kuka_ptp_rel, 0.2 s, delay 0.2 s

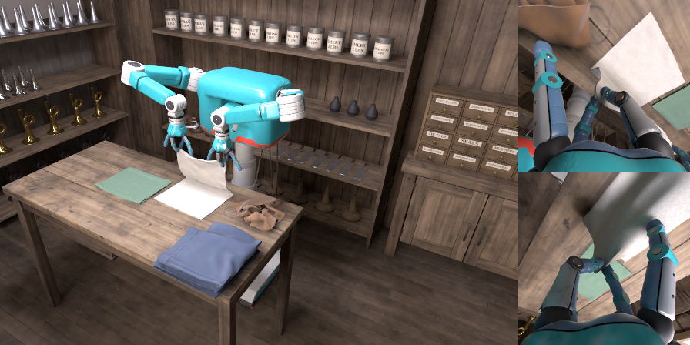R joints 97 49 -88 121 95 -75 90, 366 -122 994, 4 0 -100, 100 0 4, 0, tips 0 -10 121, 76 0 122, 0 3 124, -75 0 122. L joints 100 50 -91 119 -80 72 87, 365 125 994, -1 0 -100, 100 1 -1, 0, tips 0 2 124, 85 0 118, 0 -11 124, -75 0 121. Torso joints 470. Base. Camera 1506 957 1774, -75 -43 -50, -51 86 3

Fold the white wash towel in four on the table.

R: PTP_REL {A1 -1.84, A2 -1.41, A3 -0.25, A4 -5.45, A5 1.55, A6 -0.34, A7 -4.42}
L: PTP_REL {A1 -1.65, A2 -1.54, A3 -0.20, A4 -5.19, A5 1.02, A6 0.46, A7 -4.20}
L: GRIP(0.4)
